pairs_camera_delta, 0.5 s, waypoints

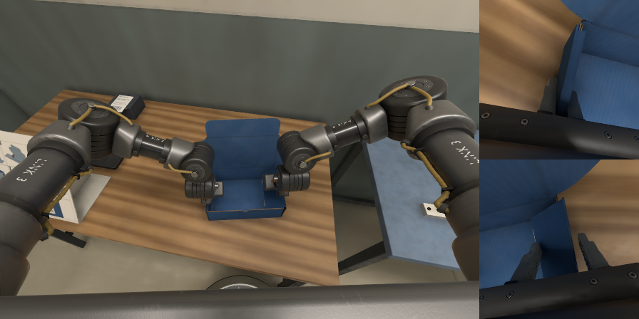R 125 88 725, -4 20 98, 100 -4 5, 58. L -108 122 750, -2 25 97, 100 -5 3, 9. Base. Head -2 53. Camera 696, 0 -60 -80

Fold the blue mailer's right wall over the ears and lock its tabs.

R: position x=+13 y=+11 z=+19 rotation rx=+0.0 ry=+0.6 rz=+0.1 grip=-49 | L: position x=-2 y=+3 z=+7 rotation rx=+2.5 ry=-0.4 rz=+0.1 grip=-1 | base forward=+0 left=+0 turn_left=+0.0
